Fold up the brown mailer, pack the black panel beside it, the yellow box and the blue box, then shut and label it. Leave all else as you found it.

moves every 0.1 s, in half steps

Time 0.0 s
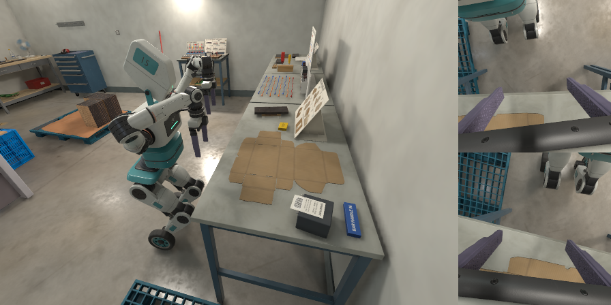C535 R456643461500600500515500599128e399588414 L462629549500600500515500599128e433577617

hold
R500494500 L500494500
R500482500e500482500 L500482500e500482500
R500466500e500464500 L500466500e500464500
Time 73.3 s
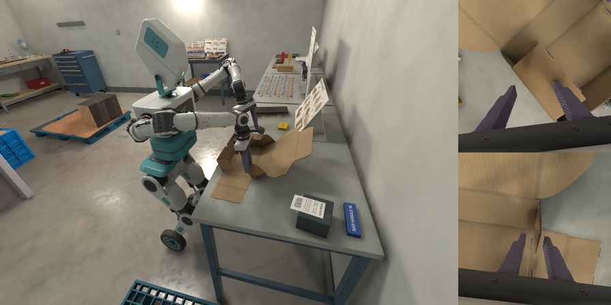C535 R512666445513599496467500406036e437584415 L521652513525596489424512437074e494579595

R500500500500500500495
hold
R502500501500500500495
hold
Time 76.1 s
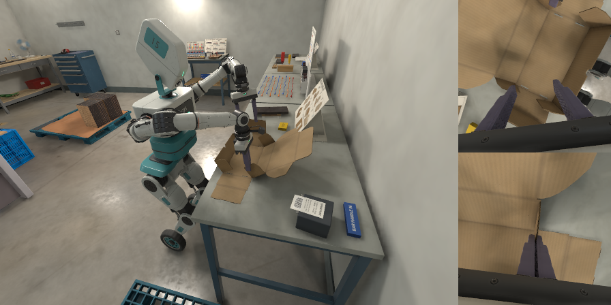C535 R512666445513599495467500406002e437584415 L516634504513598483403509478074e494576589

L486498477502536505500
L486498477500536504500
L484496476499536506500
L486496477502536505500
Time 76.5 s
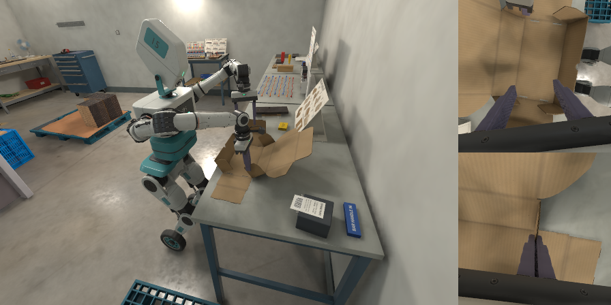C535 R512666445513599495467500406002e437585415 L512633499503598481400505507074e496579585

L486496477502536505500
L485496478499536506500
L486496481500534504500
L490498487501522503500
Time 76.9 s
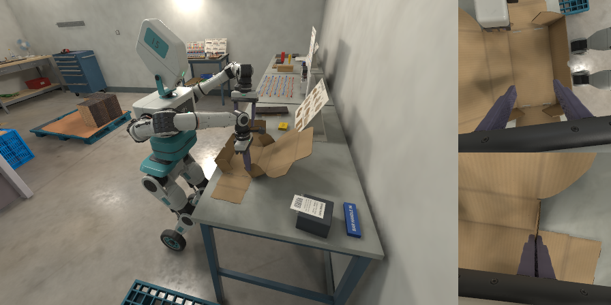C535 R512666445513599495467500406002e437584415 L509632494495598483405501532074e498581579

hold
hold
hold
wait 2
L497498501
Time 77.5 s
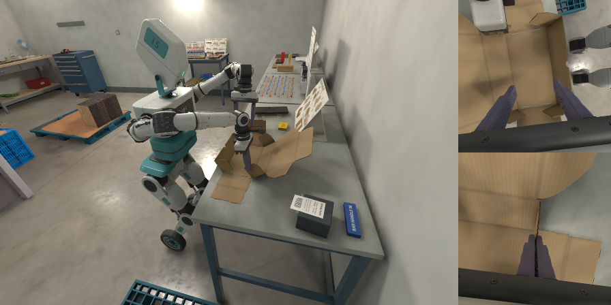C535 R512666445513599496467500406002e437585415 L509632494494598483406501534074e498581578

hold
L500498500
hold
hold
L500548500e505512509
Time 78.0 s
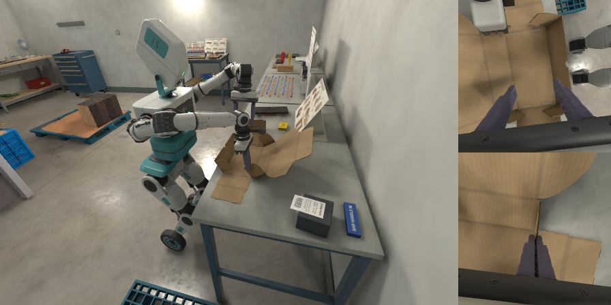C535 R512666445513599496467500406002e437585415 L509632494494598483406501534074e498581578

L502596501
L501612503
L501610503
L502610501
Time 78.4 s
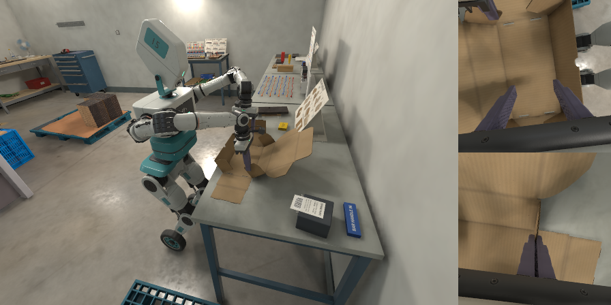C535 R512666445513599496467500406002e437585415 L509655494494598483406501534074e501590580

L502608501
L500590500e510536502
L499568502e506524501
L499548502e504518500
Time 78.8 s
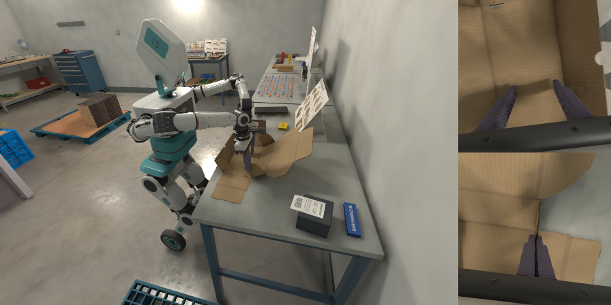C535 R512666445513599496467500406002e437584415 L509675494494598483406500534074e504599580

L502536501e503512499
L502530501e503514499
R500500500499500497500 L502538501e503518497
R497504501495500487500 L501542503
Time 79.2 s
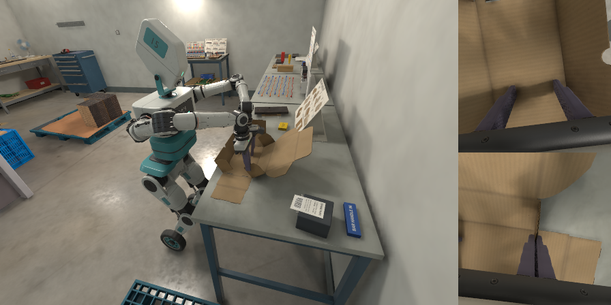C535 R512666445514599495467500406002e437584415 L509678494494598482406500534074e504600580

R492508503491500474500
R490510502491500470500e461472483
R491512500490500472500e467474490
R493514501490500472500e478494486
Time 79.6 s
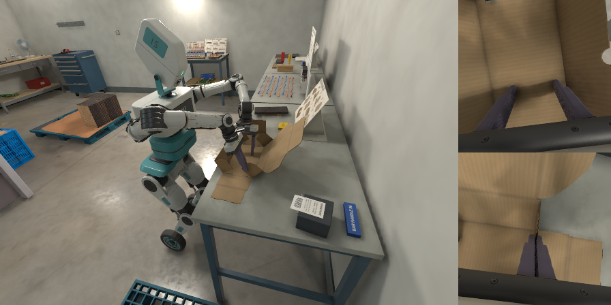C535 R509667446537592487467500406002e429579412 L509678494494598482406500534074e504600580

R492516503490500474500e485512480
R489522504495500482500
R484530506499500493500
R482542507e506526487
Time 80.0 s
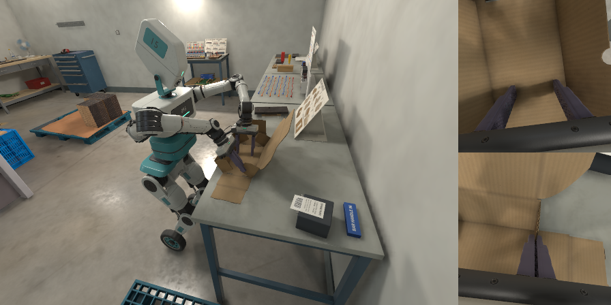C535 R507669447554582481467500406002e427580409 L509678494494598482406500534074e504600580

R479552508503498508504e508540482
R482554505504498511504e510538487
R488552503
R492554503
